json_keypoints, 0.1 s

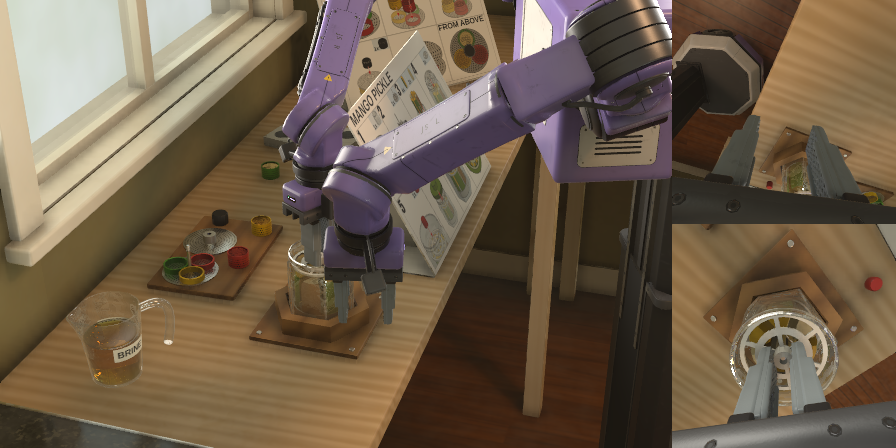R 454 102 118, 1 0 -100, -79 -62 -1, 17. L 400 334 167, -2 -21 -98, 99 -12 1, 46. Base. Camera 466 1516 944, -2 -88 -48, -100 4 -3
{"right": {"points": [453.0, 102.3, 237.7, 468.3, 113.8, 117.9, 439.4, 91.0, 117.6]}, "left": {"points": [402.5, 359.9, 284.2, 432.8, 330.4, 167.1, 367.4, 338.2, 166.8]}, "base": [0.0, 0.0, 0.000]}

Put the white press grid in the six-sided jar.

{"right": {"points": [451.7, 102.1, 229.6, 463.8, 111.1, 109.7, 441.3, 93.4, 109.5]}, "left": {"points": [402.5, 359.5, 284.3, 432.8, 330.1, 167.3, 367.4, 337.9, 166.9]}, "base": [0.2, 0.0, 0.000]}
